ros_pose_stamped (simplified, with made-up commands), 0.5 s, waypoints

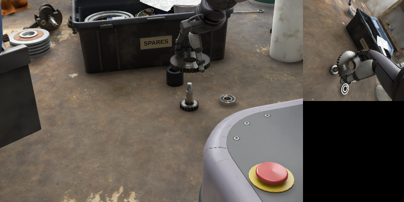R 600 47 128, -5 -1 -100, 98 21 -5, 81, tips 12 1 106, 17 98 99, 3 98 101, -11 94 100. Camera -249 353 561, 84 -20 -51, -26 -97 -4
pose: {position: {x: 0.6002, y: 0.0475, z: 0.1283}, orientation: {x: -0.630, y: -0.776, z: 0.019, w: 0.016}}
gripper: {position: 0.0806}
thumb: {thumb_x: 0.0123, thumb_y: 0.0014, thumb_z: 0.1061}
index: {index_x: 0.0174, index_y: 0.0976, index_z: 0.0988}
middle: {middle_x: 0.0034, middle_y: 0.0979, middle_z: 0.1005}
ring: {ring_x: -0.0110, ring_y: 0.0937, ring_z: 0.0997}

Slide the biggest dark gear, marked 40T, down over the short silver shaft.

pose: {position: {x: 0.6005, y: 0.0483, z: 0.0812}, orientation: {x: -0.630, y: -0.776, z: 0.018, w: 0.015}}
gripper: {position: 0.0685}
thumb: {thumb_x: 0.0128, thumb_y: 0.0342, thumb_z: 0.1040}
index: {index_x: 0.0175, index_y: 0.0811, index_z: 0.1039}
middle: {middle_x: 0.0034, middle_y: 0.0854, middle_z: 0.1027}
ring: {ring_x: -0.0103, ring_y: 0.0915, ring_z: 0.1004}
